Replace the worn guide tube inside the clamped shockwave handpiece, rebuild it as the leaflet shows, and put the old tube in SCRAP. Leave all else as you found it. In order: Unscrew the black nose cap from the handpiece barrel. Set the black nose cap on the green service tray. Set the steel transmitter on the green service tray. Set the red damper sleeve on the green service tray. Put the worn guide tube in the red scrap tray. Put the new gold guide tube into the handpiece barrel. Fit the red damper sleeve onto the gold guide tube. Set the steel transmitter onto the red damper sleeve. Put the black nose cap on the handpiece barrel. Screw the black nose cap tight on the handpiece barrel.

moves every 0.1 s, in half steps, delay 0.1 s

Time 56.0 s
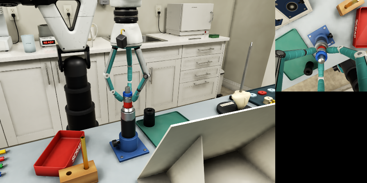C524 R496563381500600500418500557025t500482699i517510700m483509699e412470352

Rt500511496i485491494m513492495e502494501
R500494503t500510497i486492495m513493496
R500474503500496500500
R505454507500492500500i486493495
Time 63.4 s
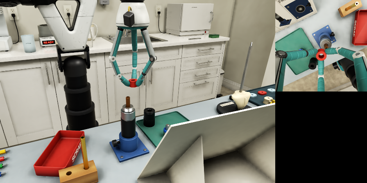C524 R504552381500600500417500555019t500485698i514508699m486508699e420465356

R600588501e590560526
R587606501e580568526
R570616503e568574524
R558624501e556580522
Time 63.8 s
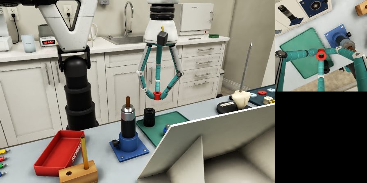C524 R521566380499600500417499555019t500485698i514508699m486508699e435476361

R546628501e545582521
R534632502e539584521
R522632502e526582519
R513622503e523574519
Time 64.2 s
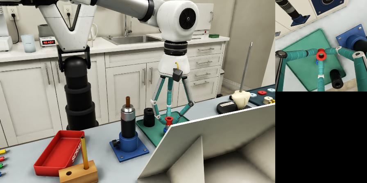C524 R528588380499600500417499555019t500485698i514508699m486508699e443489364

R507598503
R503570503
R500540503i480487491m522488490
hold
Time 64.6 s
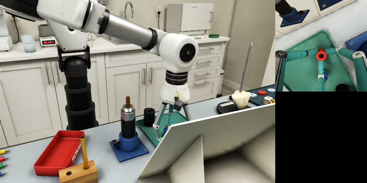C524 R530604380499600500417499555019t500485698i514508699m486508699e445498367

hold
hold
Rt500511497i484491494m516491494
R500496503t500504499i495497498m506497498
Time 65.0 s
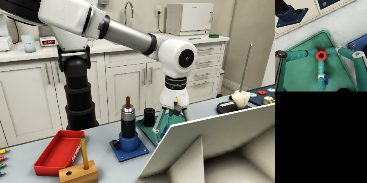C524 R530606380500600500417500555018t500484698i514508699m487508699e445498367

Rt500499500i501500500m499500500
R500494503i501501500m499501500
R502494501t500499500i501501500m499501500
R502488501t500498500i501501500m499501500
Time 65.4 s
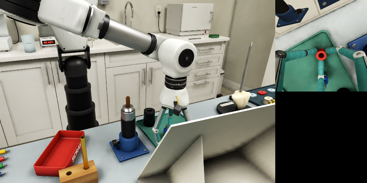C524 R530605380500600500417500555023t500482699i516509699m485509699e445498367

R499470502t500495500i504502500m496502500
R497446503t500495500i504502500m495502500
R490412502i503502500m496502500
R485386503e477428481
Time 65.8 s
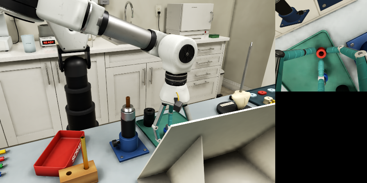C524 R529600380500600500417500555033t500477699i520511699m480511699e444494365

R473368501t500499500e463418475
R463364504e458416476
R448368504e443418472
R438372504e436422474
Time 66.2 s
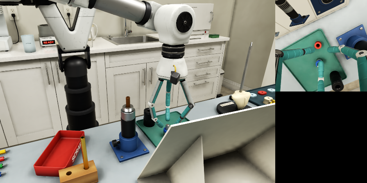C524 R524576380500600499417501556035t500476699i521512699m479512699e436480361

R425382504e426426474
R411394505e413430474
R398418505
R393448506
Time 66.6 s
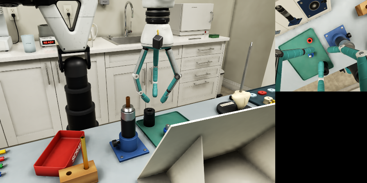C524 R510558381501600499417501555035t500476699i521512699m479512699e422467356

R409500504
R436542502
R466568504
R486566504e496532492
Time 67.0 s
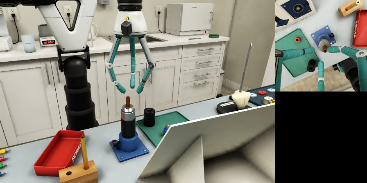C524 R497560381500600500417501555035t500476699i521512699m479512699e412469353

R496542505
R500520503
hold
hold
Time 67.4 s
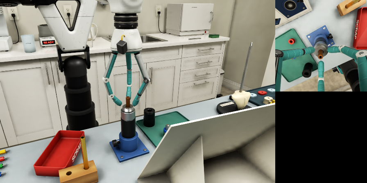C524 R496567381500600500417500555035t500476699i521512699m479512699e412471352

hold
Rt500501500i498499500m502499500
R502498504500502500500t500507500i493496500m506497500
R500498503500504500500t500510500i490494500m509495500
Rt500510500i490494500m509495500
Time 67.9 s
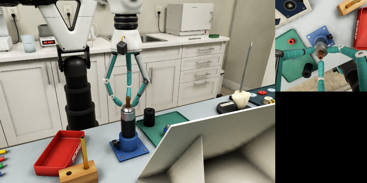C524 R496567381500600500417500556021t500483699i514508699m485509699e412471352

R500498503500504500500t500501500i498499500m502499500
R500498503500504500500t500508498i490494496m510494496
Rt500503500i498499500m503498500
R503494503t500498501i501501501m498501501
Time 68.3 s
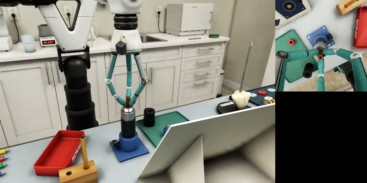C524 R496567381500600500418500558008t500488698i508505698m491505698e412471352

R502474504500496500500t500506498i491495497m508495497
R500450503500494500500t500515494i480488491m519489491
R500418503498494499500t500520492i475485487m525485488
R502398501498496499500m523486488e482446509
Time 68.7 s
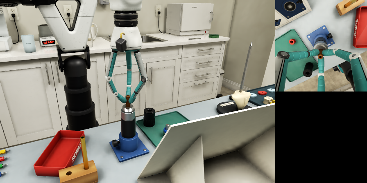C524 R496562381500600500417500556006t500489698i507504699m492505698e411468353

R502384504e484438513
R500382503e483438515
R493388505i478486488e482446513
R481402505502500501500e470456509
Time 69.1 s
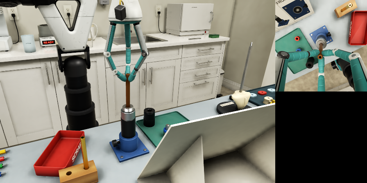C524 R496544381501600500417501555005t500489698i506504698m492505698e408457355

R450434498512500502500e437482495
R419470489523500500500e401512482
R397504478531500500500
R388526474537500499500
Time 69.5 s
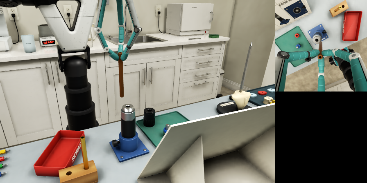C524 R485534380501600509417496555005t500489698i506504698m492505698e394457353

R388544474540500499500m522485489
R393556473540500499500e375578489
R398568474540500499500e386576498
R403578473538500500500
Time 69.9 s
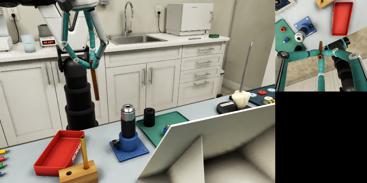C524 R468541377503596529417486553005t500489698i506504698m492505698e373470351

R410590474538500500500
R416600473538498500500
R429612471540500499500e447586508
R440622472540500499500e469584506
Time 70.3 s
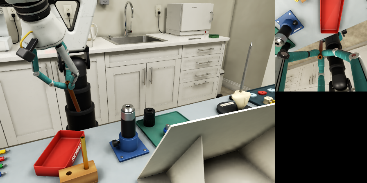C524 R452558373503585553416474548005t500489698i506504698m492505698e360484352

R458622469537500499500e496582502
R474610471535500498500e517578498
R488576480524500499500m521484489e524552496
Re514528499
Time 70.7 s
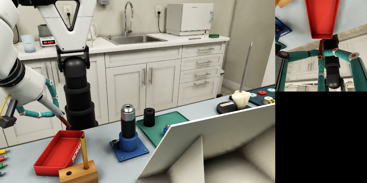C524 R446575369504573568416466542005t500489698i506504698m492505698e361497352

hold
hold
hold
hold
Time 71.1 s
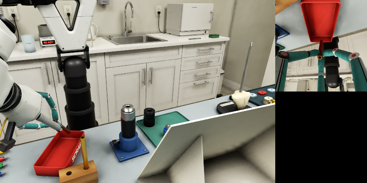C524 R445578369504571570416465541005t500489698i506504698m492505698e362497352

R500498503500500500500
R502500501
R501516498
R502532494
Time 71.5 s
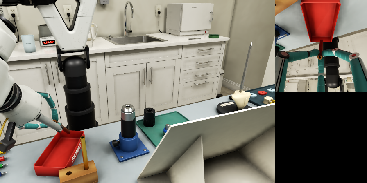C524 R446578369505571570416465541005t500489698i506504698m492505698e362498352

R501544493
R501542493i479485489
R500532497
R501522498
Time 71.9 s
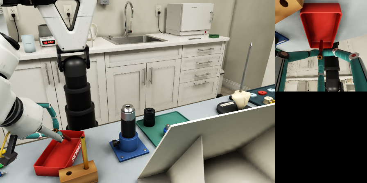C524 R446586367504571571416465541005t500489698i506504698m492505698e364502352

R500522490e508508499
R501530480e518510497
R499536473
R499536476
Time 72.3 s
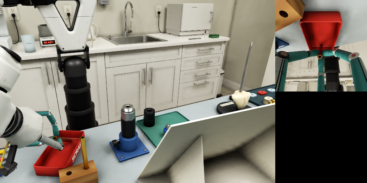C524 R446590364505571571416465541005t500489698i506503698m492504697e367504352

R499526486
R501512496498500499500
Ri478487489m519485491
hold
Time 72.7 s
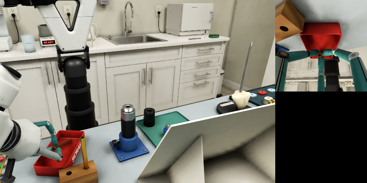C524 R445594362505570571416465541005t500488699i507503698m493504697e368506352

hold
hold
Rt500520492m518484491
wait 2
Rt500510496i489493495m509492496
R502498504499502502500t500501500i500500501m500500501
Rt500499500i501501500m499501500
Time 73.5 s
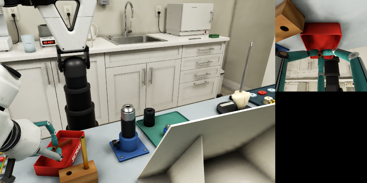C524 R445594362505571571416465541007t500486699i508503699m493504697e368506352

R502496504t500499500i501501500m498501500
R502484501t500499499i501501499
R502468501497498500500t500498500i502501500m498501500
R507444501486498499500t500497500i503502500m497501500
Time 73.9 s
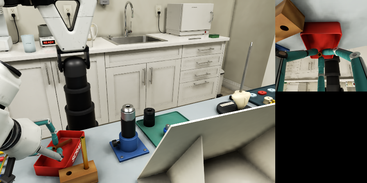C524 R445591362505571570416465541013t500483699i511505699m490506697e367505352

R514426501472498500500t500497500m498501500e473444499
R526416500460500501500t500499500i504503500m497501501e476432498
R534414496456500503500i504503500m497502501e487426497
R546422491456500503500m496502502
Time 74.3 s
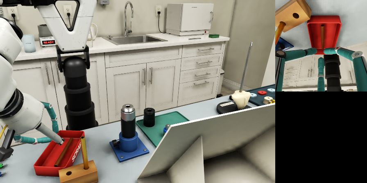C524 R449581360504583556416472547020t500482699i515508699m487507698e363494351

R558430485456500503500m497502501
R568444483456500503500t500499501i501501501
R575456481455500502500
R573470479455500502500
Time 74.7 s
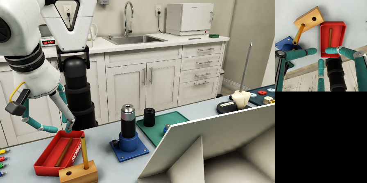C524 R459571356502594533417483552025t500481700i517509700m484509699e369485350

R566482482455500502500
R556494488455500502500e548474495
R543502494458500502500e541474497
R527502499469500500500e527486499
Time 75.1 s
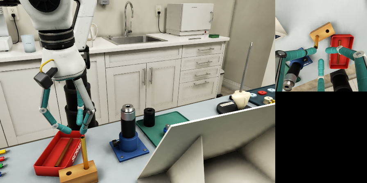C524 R469570351500600507417496555025t500481700i517509700m484509699e378481349

Re508496499
hold
hold
hold
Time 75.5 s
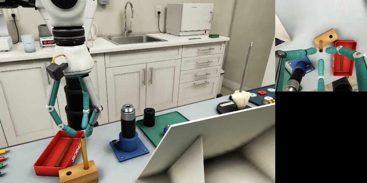C524 R470571350500600500417500555025t500481700i517509700m484509699e380480349

hold
hold
R503520500e503506500
R503538497e501514498
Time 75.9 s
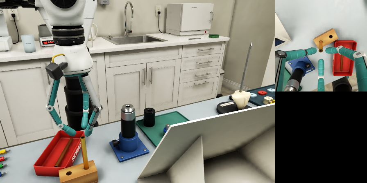C524 R470572350500600500417500555025t500481700i517509700m484509699e380480348

R503548500
R502544501
R502526501
hold
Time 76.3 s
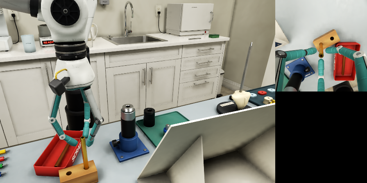C524 R470578349500600500417500555025t500481700i517509700m484509699e381483348

hold
hold
Rt500504500i497499500m501499501
R500498503500502500500t500506500i495497500m506496501
R500498503500504500500t500506500i495497500m508495501
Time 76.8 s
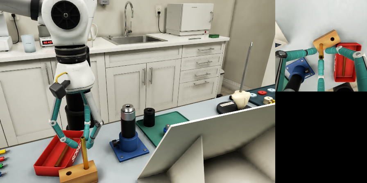C524 R470579349500600500417500555019t500485700i514508700m486508700e381483348

Rt500506500i495497500m505497500
R500498503500504500500t500502499i497499499m503499499
R500498503500504500500t500508497i490494496m510495496
Rt500515494i481489491m520489491
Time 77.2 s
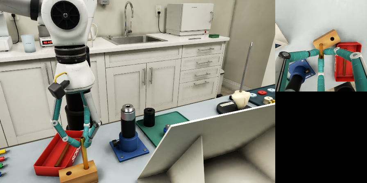C524 R470579349500600500418500557008t500489699i510506699m492505700e381484348

R500494503t500522491i473484487m527484486
R502472504497498500500t500517493i477486489m522487489
R502444504497494500500t500513495i481488491m517490492
R505408507
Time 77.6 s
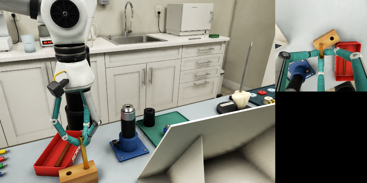C524 R470576350500600500418500557006t500491698i510506699m493504699e381482348

R510386513500496500500e497440507
R525378530t500516494i478486489m520489490
R539384550t500518493i475485488m523487488
R554398570t500520492i473483486m525486487
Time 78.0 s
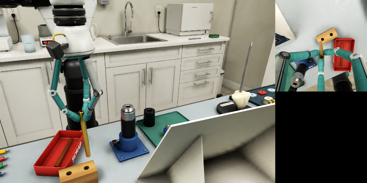C524 R473557353501600500417501556005t500491698i509506699m493504699e382472349

R565410581
R572422589e577450513
R575432594e581452517
R575444594e585458519
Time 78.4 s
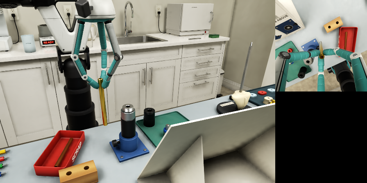C524 R485543367500600499417501556005t500491698i509506699m494504699e395463351

R572456592e582472520
R558476575e566480517
R541494554
R522502530
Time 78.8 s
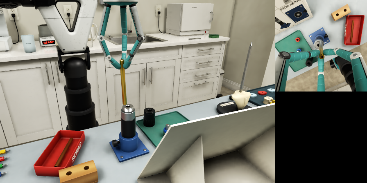C524 R495538380500600500417500556005t500491698i509506699m494504699e408459355

hold
hold
hold
hold
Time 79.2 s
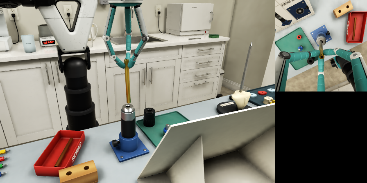C524 R496539381500600500417500556005t500491698i509506699m494504699e409459355

R500502503
R499506504
R498510506
R498512506t500519492i473482485m525487487
R499512504
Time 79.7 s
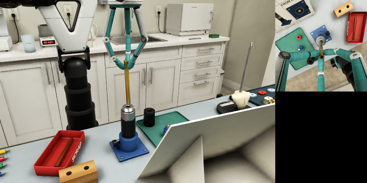C524 R496540381500600500417500556005t500491698i509506699m494504699e409460355

R499514504
R500514503
R500512503
R502510504
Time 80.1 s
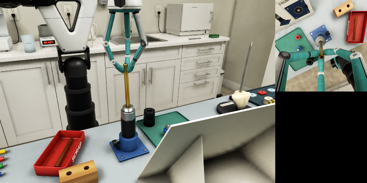C524 R496543381500600500417500556005t500491698i510506699m494504699e409461354

hold
R502502504
hold
hold
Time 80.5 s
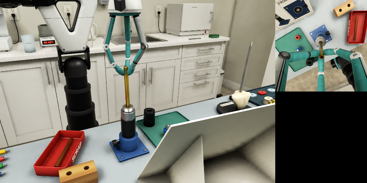C524 R496544382500600500417500556005t500491698i510506699m494504699e409462354

R502516501
R504538501
R506562499
R506578499e509540492
R503584500
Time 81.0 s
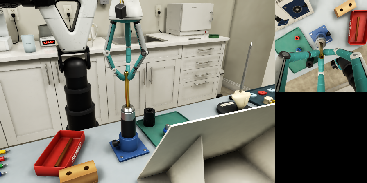C524 R496553381500600500417500556005t500491698i510506699m494504699e410467353

R500582503
R500566503
R500550503
R502530501
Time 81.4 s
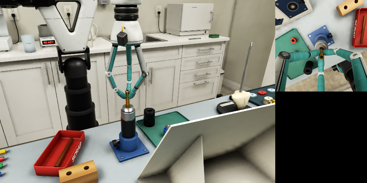C524 R496564381500600500417500556005t500491698i509506699m493504699e412473352

hold
hold
Rt501519493i474481486m526488488
hold
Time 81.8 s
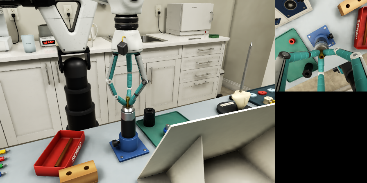C524 R496567381500600500417500556005t500491698i509506699m494504699e412474352

hold
Rt500509497i486490494m513494495
R499496502t500500499i499500500m500499500
Rt500499500i501500500m499500500
R500496503t500499500i501501500m499501500
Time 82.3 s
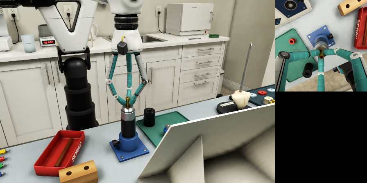C524 R496567381500600500417500556009t500489698i510507699m491504700e412474352

R502494501t500499500i502501500
R500490503t500498500i502501500m499501500
R500470503t500491500i507504500m491506499
R505448504t500488500i509505500m487508499
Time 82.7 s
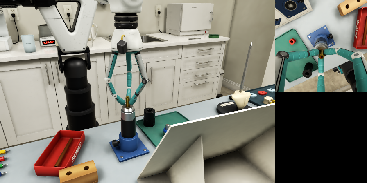C524 R496564381500600500417500556023t500482699i516510699m485509699e411473352

R523438503t500491501m490506500e512466510
R547448502e534474515
R578486502e569494523
R604528502i501500500
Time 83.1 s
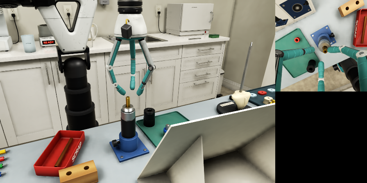C524 R502557381500600500417500556036t500476700i521513699m478513699e416469354

R611568502
R607590502
R592606500
R577618500e574578532
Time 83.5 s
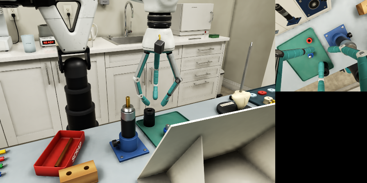C524 R520570380499600500417499556037t500476700i522512699m478513699e433479359

R561626501e559582529
R546628501e547580528
R529614503e534572522
R516592503
